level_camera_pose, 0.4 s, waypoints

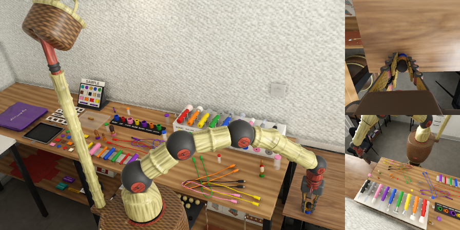R 500 1337 1069, -1 100 0, 90 1 -44, 23. Base. Camera 1319, -6 57 82, 99 11 0
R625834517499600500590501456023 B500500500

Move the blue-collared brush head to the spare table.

R625834517499600500590501456038
